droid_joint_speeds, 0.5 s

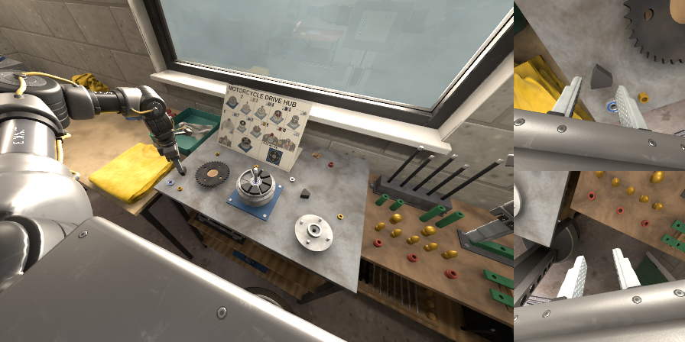R joints 135 50 -125 123 -76 23 124, 430 -360 251, 0 0 -100, 54 -84 0, 39. L joints 107 64 -128 90 -66 7 72, 472 544 60, 0 0 -100, -69 -73 0, 50. Torso joints 763. Base. Head 22 49. Camera 122 30 606, 61 25 -75, 38 -92 0

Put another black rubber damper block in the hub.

[0.00, 0.00, 0.00, 0.00, 0.00, 0.00, 0.00, 0.65, -0.23, 0.02, 0.17, -0.03, 0.03, -0.09, -0.02, 0.55, -0.002, 0.000, 0.000, 0.000, 0.00, 0.00]
